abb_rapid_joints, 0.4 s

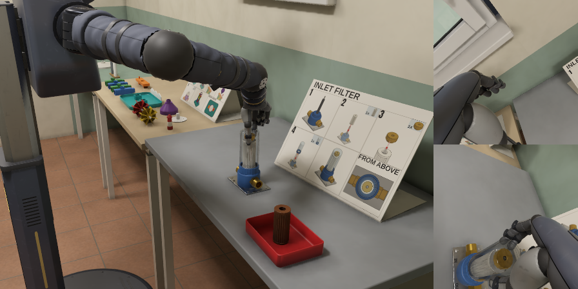R joints 83 81 -102 107 104 -40 -34, 468 -340 153, 0 -1 -100, 64 76 -1, 49, tips 15 14 124, 24 78 125, 6 77 125, -10 40 58, -21 40 52. L joints 126 -5 -81 54 -96 97 -121, 554 -93 595, 0 0 -100, -100 0 0, 96, tips 15 12 123, 21 -106 124, 4 -106 125, -13 -107 122, -28 -104 102. Torso joints 779. Camera -172 -1296 595, 45 81 -38, 87 -49 -1
T_ROB_R: MoveAbsJ [82.7,80.6,-101.8,107.0,103.6,-39.6,-34.4], vmax, fine, tool0;
T_ROB_R: g_MoveTo 48.6;
T_ROB_R: Set_thumb [14.9,14.0,124.3];
T_ROB_R: Set_index [24.1,77.9,125.4];
T_ROB_R: Set_middle [6.3,77.4,125.3];
T_ROB_R: Set_ring [-9.5,40.4,58.0];
T_ROB_R: Set_little [-21.3,40.2,52.4];
T_ROB_L: MoveAbsJ [126.5,-5.1,-81.1,54.4,-95.6,97.0,-120.9], vmax, fine, tool0;
T_ROB_L: g_MoveTo 96.0;
T_ROB_L: Set_thumb [15.0,12.0,123.1];
T_ROB_L: Set_index [21.1,-105.7,124.2];
T_ROB_L: Set_middle [4.0,-106.2,125.3];
T_ROB_L: Set_ring [-12.6,-106.9,121.5];
T_ROB_L: Set_little [-28.2,-104.4,102.2];
Set_torso [779.2];

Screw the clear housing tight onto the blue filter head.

T_ROB_R: MoveAbsJ [81.4,83.3,-102.3,118.3,62.8,-37.9,25.9], vmax, fine, tool0;
T_ROB_R: g_MoveTo 33.2;
T_ROB_R: Set_thumb [19.1,44.7,117.5];
T_ROB_R: Set_index [22.0,60.2,122.5];
T_ROB_R: Set_middle [5.3,61.7,120.6];
T_ROB_R: Set_ring [-10.5,42.9,56.1];
T_ROB_R: Set_little [-21.3,41.2,51.4];
T_ROB_L: MoveAbsJ [126.5,-5.0,-81.1,54.6,-95.7,97.0,-120.8], vmax, fine, tool0;
